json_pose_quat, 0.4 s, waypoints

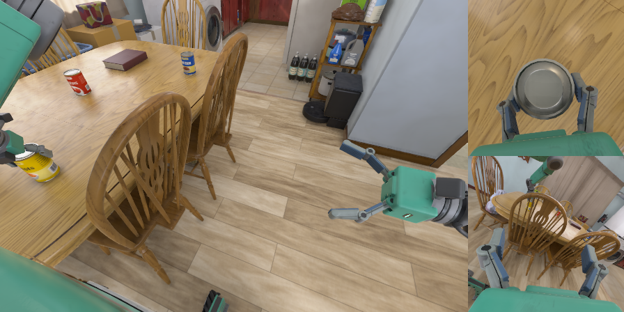R 392 -56 1021, 3 100 -7, 96 -1 28, 116. L 282 788 841, 30 32 -90, 73 -68 0, 81. Base. Head 22 46. Camera 118 32 1308, 64 25 -73, 37 -93 0
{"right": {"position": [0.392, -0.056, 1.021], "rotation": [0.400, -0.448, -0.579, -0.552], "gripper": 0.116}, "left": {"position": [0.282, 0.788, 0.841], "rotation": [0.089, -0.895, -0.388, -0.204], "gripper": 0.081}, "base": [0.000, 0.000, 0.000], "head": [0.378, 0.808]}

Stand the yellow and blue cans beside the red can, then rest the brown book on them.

{"right": {"position": [0.392, -0.055, 1.021]}, "left": {"rotation": [0.090, -0.894, -0.387, -0.206], "gripper": 0.067}}
